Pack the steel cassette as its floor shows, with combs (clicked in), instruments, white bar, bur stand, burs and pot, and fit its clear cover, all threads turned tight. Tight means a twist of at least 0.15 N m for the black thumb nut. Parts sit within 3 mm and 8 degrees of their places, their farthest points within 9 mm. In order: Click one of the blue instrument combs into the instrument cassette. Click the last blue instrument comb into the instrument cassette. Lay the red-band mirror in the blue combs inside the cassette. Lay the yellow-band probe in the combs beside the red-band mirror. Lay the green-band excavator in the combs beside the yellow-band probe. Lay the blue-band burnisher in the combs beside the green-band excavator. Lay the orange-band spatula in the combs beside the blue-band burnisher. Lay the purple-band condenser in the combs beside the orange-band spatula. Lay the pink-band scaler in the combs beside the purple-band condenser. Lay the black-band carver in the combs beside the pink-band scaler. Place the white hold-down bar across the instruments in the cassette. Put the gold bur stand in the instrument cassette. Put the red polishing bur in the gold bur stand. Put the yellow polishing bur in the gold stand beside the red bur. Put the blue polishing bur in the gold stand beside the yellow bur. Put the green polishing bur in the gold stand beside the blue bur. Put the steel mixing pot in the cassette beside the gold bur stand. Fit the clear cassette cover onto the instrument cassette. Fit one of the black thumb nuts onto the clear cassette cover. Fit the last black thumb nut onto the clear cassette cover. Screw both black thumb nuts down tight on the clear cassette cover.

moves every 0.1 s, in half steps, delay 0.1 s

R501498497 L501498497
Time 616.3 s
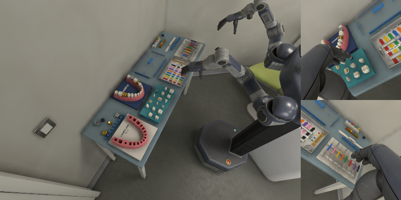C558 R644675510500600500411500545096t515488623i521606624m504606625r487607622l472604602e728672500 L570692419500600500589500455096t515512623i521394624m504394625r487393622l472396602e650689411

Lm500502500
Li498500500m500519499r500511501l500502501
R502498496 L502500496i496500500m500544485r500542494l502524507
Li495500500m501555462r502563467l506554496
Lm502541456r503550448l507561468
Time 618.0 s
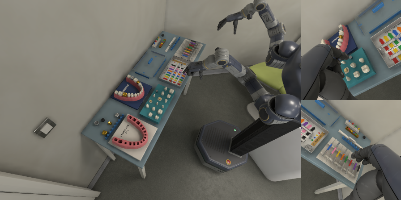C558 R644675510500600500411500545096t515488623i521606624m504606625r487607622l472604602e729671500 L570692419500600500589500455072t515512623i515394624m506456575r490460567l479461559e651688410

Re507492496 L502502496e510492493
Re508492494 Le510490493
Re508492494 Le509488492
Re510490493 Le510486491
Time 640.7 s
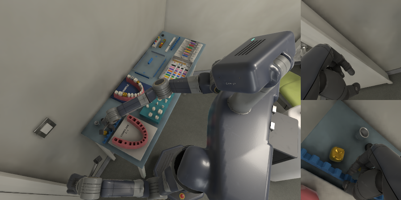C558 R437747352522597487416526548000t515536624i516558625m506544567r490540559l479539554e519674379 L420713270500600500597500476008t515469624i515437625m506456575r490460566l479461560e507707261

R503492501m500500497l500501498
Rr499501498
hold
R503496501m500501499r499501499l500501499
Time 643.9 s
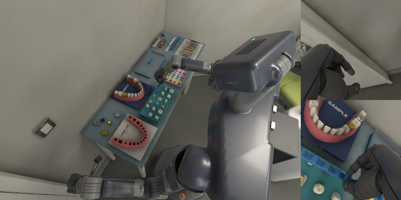C558 R523724432514599493416516551001t515536624i516558625m506545563r490543556l478542551e614679414 L420713271500600500597500476008t515469624i515437625m506456575r490460566l479461560e507707260

R581500573501500502500
R581500573
R581500573502500503500
R580502572e538472484
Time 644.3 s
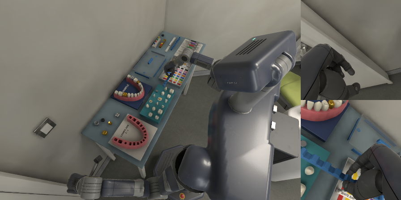C558 R541724448512599493415514551001t515536624i516558625m506545563r490543556l478542551e627675407 L420713271500600500597500476008t515469624i515437625m506456575r490460566l479461560e507707261

R574516566502500503500e542420512
R571530563e534402525
R570546561503502501500e515446514
R560558553e498500501 L502500499
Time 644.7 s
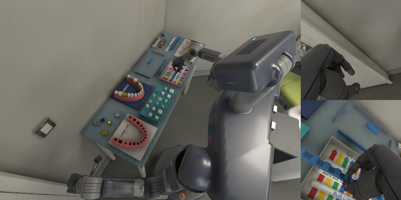C558 R557729464510599495415512552001t515536624i516558625m506545563r490543556l478542551e635661408 L420713271500600500597500477008t515469624i515437625m506456575r490460566l479461560e507707260

R546562539501500502500e491528497
R532558526e488532496
R519542514
R508524504503500501500
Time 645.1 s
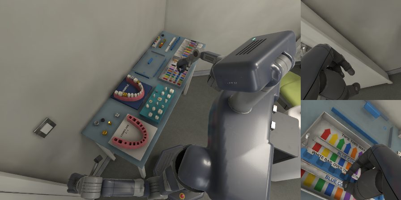C558 R566742472509599495415511552001t515536624i516558625m506545563r490543556l478542551e634664407 L420713271500600500597500476008t515469624i515437625m506456575r490460566l479461560e507707261

R502510499
hold
R501498497
hold
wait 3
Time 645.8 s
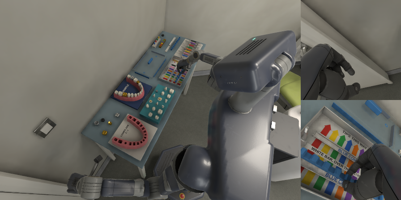C558 R567745473509599496415510552001t515536624i516558625m506545563r490543556l478542551e633667407 L420713271500600500597500476008t515469624i515437625m506456575r490460566l479461560e507707261

R498498497
hold
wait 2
R501502497494500494500
R501508497488498486500
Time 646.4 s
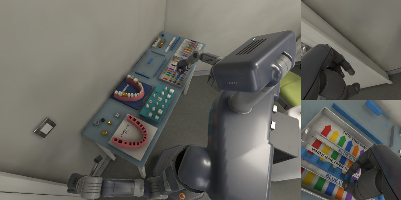C558 R566745472509599496415510552001t515536624i516558625m506545563r490543556l478542551e633667407 L420713271500600500597500476008t515469624i515437625m506456575r490460566l479461560e507707261

R501514497488496482500
R502516499489498483500
R502514499493498490500
R502508499
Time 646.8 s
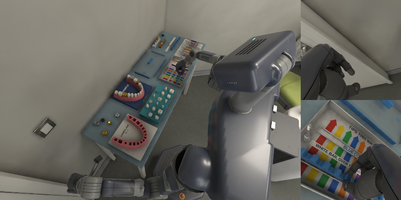C558 R567748472520597487416524549001t515536624i516558625m506545563r490543556l478542551e628664414 L420713271500600500597500477008t515469624i515437625m506456575r490460566l479461560e507707261

R500504500500500500500
R499502503
R500502500504500502500
R499502498505500504500
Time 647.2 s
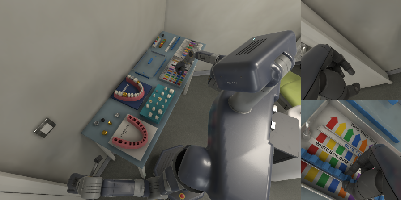C558 R567749473522597486417526549001t515535624i516558625m506545563r490543556l478542551e626665415 L421713271500600500597500476008t515469624i515437625m506456575r490460566l479461560e507707261

R501502494506500508500
R504502495509500513500
R506500494509500513500e519512475
R506498494507500510500
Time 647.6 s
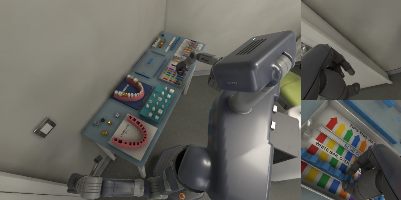C558 R567750472516598491415518550002t515534624i516557625m506545563r490543556l478542551e629668411 L420713271500600500597500476008t515469624i515437625m506456575r490460566l479461560e507707261

R504500495503500508500
hold
R501500497500500500500
hold
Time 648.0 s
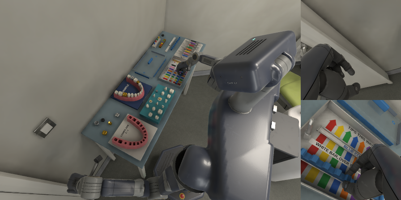C558 R567750472510599494414512550001t515535624i516558625m506545563r490543556l478542551e631669407 L420713271500600500597500477008t515469624i515437625m506456575r490460566l479461560e507707261

hold
Rt502508498i501492498
Rt501503499i500497499
Rt500499500i500501500
Rt500498500i500502500
Rt500497500i500502500
Rt500498500
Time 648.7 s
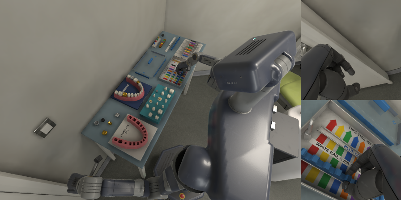C558 R567750472511599494414512550004t515533624i516560625m506545563r490543556l478542551e631669408 L420713271500600500597500476008t515469624i515437625m506456575r490460566l479461560e507707261

hold
Ri499501500m500498503r500499502l501498502
Rt500499500i499502500m500499503r500498506l500499503
Rm500499507r500499504l501498506
R502496499501500502500m500501505r500499503l501499504
R502494499506498508500m500500503r500500502l500500502
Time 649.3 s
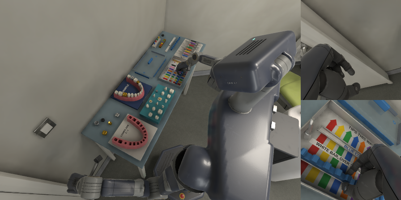C558 R567750472511599494414512550007t515531624i515562625m506544567r490541561l478540554e631669408 L420713271500600500597500477008t515469624i515437625m506456575r490460566l479461560e507707261

R501494494507496514500t500504500i500496500m500500505r500499505l500500503e514496488
R501494494507496514500i500495500e516472502
R503494498505498511500t500504500e511464512
Rt501503499i501496499
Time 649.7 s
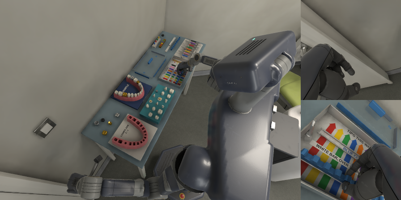C558 R567750472503600498413503549003t515533624i516560626m507543573r490540565l478539559e633667406 L420713271500600500597500476008t515469624i515437625m506456575r490460566l479461560e507707261

R502498499501500502500t501507498i501492497m500500497r500501498l501500498
Rt501510497i502489496r500500497
R501498497t501510497i502491497m500500497r500500497l501500497
Rt501511497i502491497m500500497r500500497
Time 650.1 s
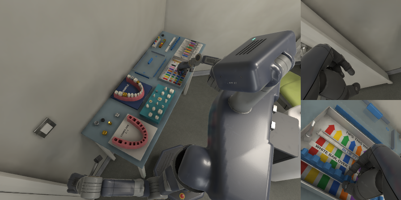C558 R567749472500600499413500548001t515535624i516557625m507544572r490540564l479540558e634665407 L420713271500600500597500476008t515469624i515437625m506456575r490460566l479461560e507707261

Rm500500497r500500497l501500498
Rm500500497r500500497l500500498
Rm500500497r500500497l500500498
Rt501515495i502486495m500500497l500500498
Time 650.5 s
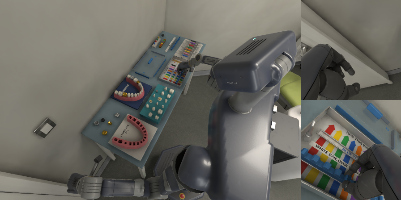C558 R567749472500600499413500548000t515535624i517558625m507544568r490540561l479540555e634665407 L420713271500600500597500476008t515469624i515437625m506456575r490460566l479461560e507707261

Rt503528487i505473486r500501498l500501498
R501500497t506542475i508461474m500501498
Rt506542474i509460472m500501498l500501499
Rt506542474i509460473m500501498r500501499l500501499
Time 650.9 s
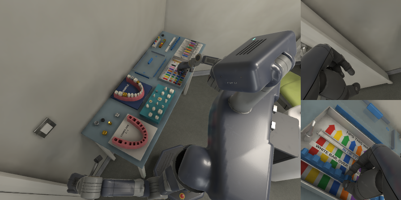C558 R567750472500600499413500548000t515537624i516557625m507544565r490541558l478541552e634665407 L420713271500600500597500476008t515469624i515437625m506456575r490460566l479461560e507707261

R500500500
R499504498m500500499r500501499l500501499
R499510498e495502503
R499516498r500501499e493506504
R499520498e492512503
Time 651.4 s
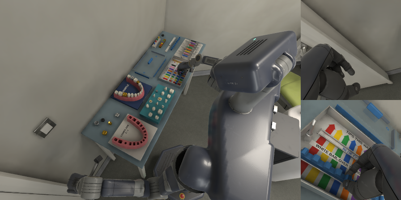C558 R567750472500600500413500549000t515537623i516557625m507545563r490542557l478542551e634665407 L420713271500600500597500476008t515469624i515437625m506456575r490460566l479461560e507707261

R499524498e493514500
Re493512500
hold
hold
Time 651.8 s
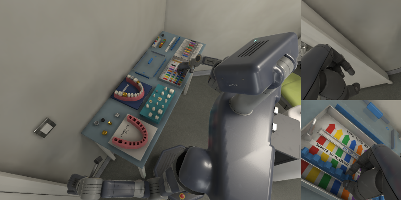C558 R567751472499600500413499549000t515537623i516557625m507545563r490542556l478542551e633666407 L421713270500600500597500476008t515469624i515437625m506456575r490460566l479461560e507707261

R499514498
R499508498t505533484i507468482
R499502498t501512496i502488496
R499496498t500501500i500499500
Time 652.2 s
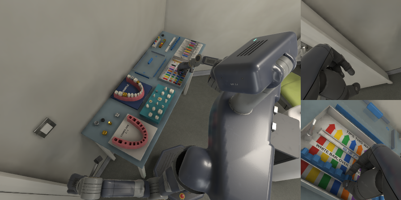C558 R567750472500600500413500549000t515536624i516557625m507545563r490542556l478542551e634666407 L421713271500600500597500477008t515469624i515437625m506456575r490460566l479461560e507707261

R499496498
hold
hold
Rt500502500i500501500m500500505r500500505l500499504
Rt500501500i500499500m500500502r500499502l500499501
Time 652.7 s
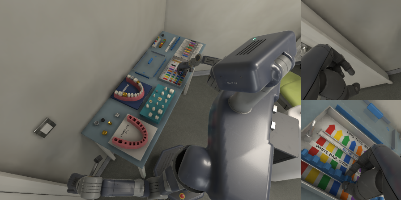C558 R567750472500600499413500548003t515534624i516558625m507545563r490542556l478542551e634665407 L420713271500600500597500477008t515469624i515437625m506456575r490460566l479461560e507707260

Rt500499500i500501500m500500499r500500499l500500499
R502498499t500498500i500502500m500500498r500500497l500501499
Rt500497500i499503500m500500498l500501499
Rt500496500i499504500
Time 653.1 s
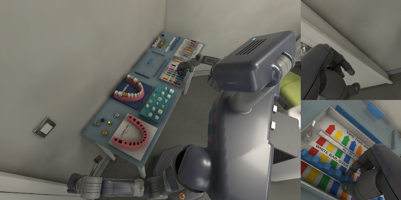C558 R567750472500600499412500548005t515532625i516559625m507545564r490542557l478542552e634665407 L420713271500600500597500477008t515469624i515437625m506456575r490460566l479461560e507707260

Rt500497500m500500502r500499502l501499502
R501498497i500503500m499501504r500499504l501499503
R501496497t501500500m499500505l501498505
R501492497i500501500m500497505r500499506
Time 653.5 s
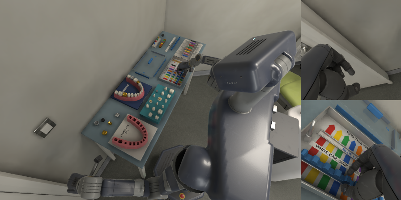C558 R567750472500600499413500548011t514529625i515564625m506545566r490541560l478541554e634665407 L420713271500600500597500477008t515469624i515437625m506456575r490460566l479461560e507707261

R502484499m500498505l500500503e503482505
R502460499m500499504r500500504l500500502e509456513
R502434499m500501503l500500502e516428516
R501414497m500500502e516412516
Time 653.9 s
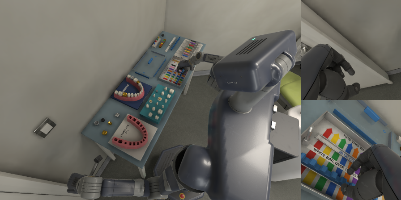C558 R567743472500600499412500548010t515529625i515564625m506543572r491540565l478540558e635660408 L420713271500600500597500476008t515469624i515437625m506456575r490460566l479461560e507707261

R501408497m500501502e510404515
R502428496l500499501e504428509
R501454497e501454504
R501478497e499478503
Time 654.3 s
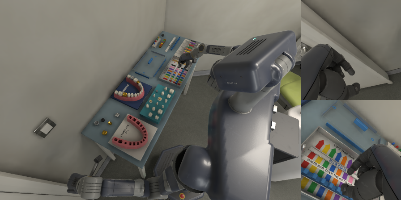C558 R567727472500600500413500548010t515529625i515564625m506544574r491541565l478539559e638641411 L420713271500600500597500477008t515469624i515437625m506456575r490460566l479461560e507707261

Le499500498
Rl501500500
R502498499
hold
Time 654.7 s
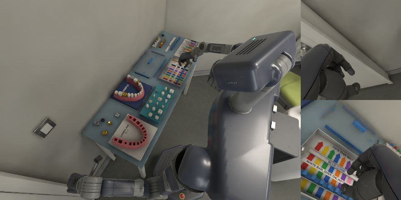C558 R567725472500600499413500549010t515529625i515564625m506544574r491541565l479539560e638638411 L420713271500600500597500476008t515469624i515437625m506456575r490460566l479461560e507707260

hold
B500498500
B499493500
B499485500
B498477500
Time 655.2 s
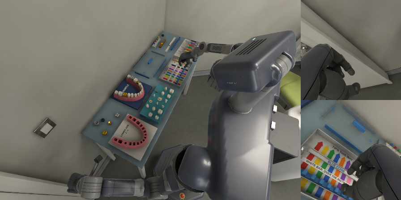C558 R567725472500600500413500548010t515529625i515564625m506544574r491541565l479539560e638638412 L421713271500600500597500476008t515469624i515437625m506456575r490460566l479461560e508707261

B497470500
B496463500
B496457500
B496452500
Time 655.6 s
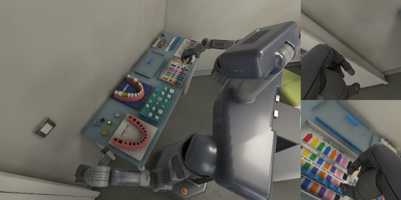C558 R574725483500600500413500548010t515529625i515564625m506544574r491541565l479539560e645638423 L428713282500600500597500476008t515469624i515437625m506456575r490460566l479461560e515707272

B495447501
B495443501
B494441500
B494439500
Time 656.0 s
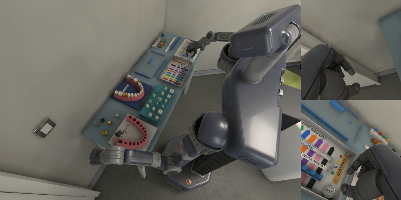C558 R587725502500600500412500548010t515529625i515564625m506544574r491541565l479539560e658638442 L441713301500600500597500477008t515469624i515437625m506456575r490460566l479461560e528707291

B494437500
B494437500
B494439500
B495441500
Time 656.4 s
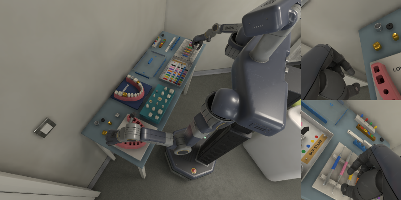C558 R603725525500600499412500548010t515529625i515564625m506544574r491541565l479539560e674638465 L457713324500600500597500477008t515469624i515437625m506456575r490460566l479461560e543707314

B495443500
B495447500
B495452501
B496457500
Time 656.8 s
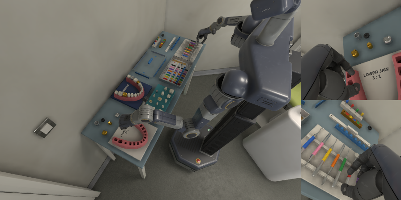C558 R617725547500600499412500548010t515529625i515564625m506544574r491541565l479539560e687638486 L471713346500600499597500477008t515469624i515437625m506456575r490460566l479461560e557707335

B496463500
B497470500
B498477500
B499485500
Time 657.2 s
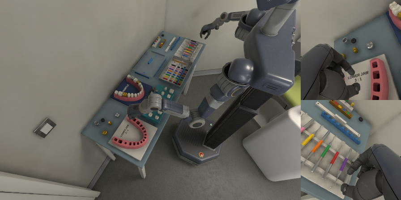C558 R626725561500600499412500548010t515529625i515564625m506544574r491541565l479539560e697638500 L480713360500600499597500477008t515469624i515437625m506456575r490460566l479461560e567707349

B499493500
hold
hold
hold
